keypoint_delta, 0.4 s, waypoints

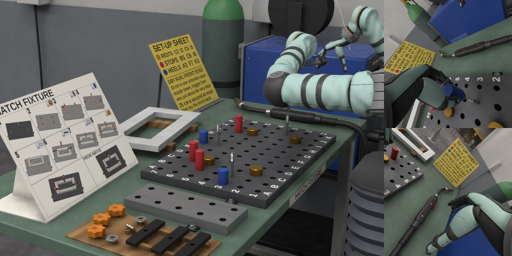R 487 435 1978, 0 100 0, -82 0 57, 81, tips 13 -10 103, 18 89 104, 3 90 105. L 311 486 1797, 0 100 -1, 28 -1 -96, 21, tips 14 -23 104, 18 -56 105, 4 -55 105. Base. Camera 623, 0 32 95, 100 0 0

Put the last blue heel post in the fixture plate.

R500500500t500500500 L525552538494501518506500489t502483495i499512496m500505498 B500500500
